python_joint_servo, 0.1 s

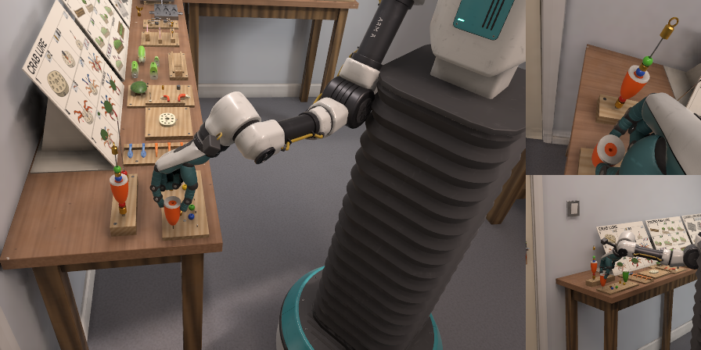R joints 19 0 81 -23 -68 63, 559 -289 80, 21 16 -97, 57 -82 -1, 16, tips 15 25 124, 15 69 125, 6 44 64, -10 41 57, -21 41 52. Torso joints 449. Base. Camera 949 247 691, -61 -49 -62, -69 72 10
arm.servo_j([0.334, 0.005, 1.412, -0.406, -1.192, 1.095])
arm.gripper.move(0.016)
arm.move_thumb(0.015, 0.025, 0.124)
arm.move_index(0.015, 0.069, 0.125)
arm.move_middle(0.006, 0.044, 0.064)
arm.move_ring(-0.010, 0.041, 0.057)
arm.move_little(-0.021, 0.041, 0.052)
torso.move(0.449)
base.move(0.000, 0.000, 0.000)

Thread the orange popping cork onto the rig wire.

arm.servo_j([0.348, 0.040, 1.504, -0.356, -1.289, 1.048])
arm.gripper.move(0.001)
arm.move_thumb(0.016, 0.036, 0.122)
arm.move_index(0.016, 0.059, 0.123)
arm.move_middle(0.006, 0.044, 0.063)
arm.move_ring(-0.010, 0.042, 0.056)
